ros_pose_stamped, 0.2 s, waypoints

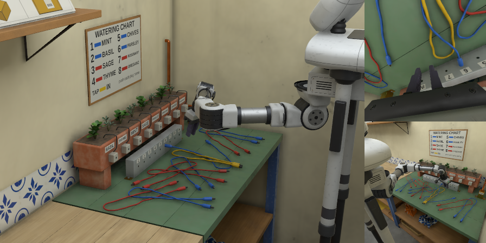R 789 -171 82, 32 -9 -94, 30 95 1, 21. Base. Camera -127 1947 928, 39 -86 -33, -91 -41 1
pose: {position: {x: 0.7895, y: -0.1707, z: 0.0820}, orientation: {x: 0.150, y: 0.974, z: -0.020, w: 0.170}}
gripper: {position: 0.0213}
base: {forward: 0.0000, left: 0.0000, turn_left: 0.000}

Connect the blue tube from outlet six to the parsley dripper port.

pose: {position: {x: 0.7661, y: -0.2305, z: 0.0766}, orientation: {x: 0.263, y: 0.950, z: -0.041, w: 0.164}}
base: {forward: -0.0001, left: 0.0000, turn_left: 0.000}
